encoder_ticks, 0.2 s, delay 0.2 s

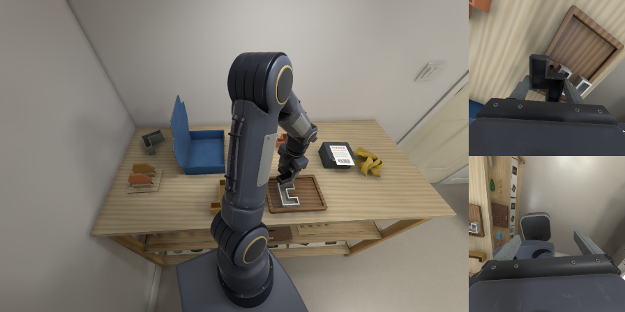R joints -9 9 14 78 -21 101 21, 398 -199 1263, 0 0 -100, 0 -100 0, 110. L joints 16 16 -14 113 -20 43 -9, 355 399 955, 0 0 -100, 12 -99 0, 66. Torso joints 560. Base. Head 69 50. Camera 0 73 1569, 23 60 -77, 93 -36 0
1945,2147,2212,2937,1810,3198,2285,110,2235,2230,1884,3333,1819,2538,1942,66,560,0,0,2048,2832,2616

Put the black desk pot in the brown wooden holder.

1945,2146,2212,2938,1810,3197,2285,110,2172,2283,1951,3348,1766,2518,1854,55,560,0,0,2048,2831,2616
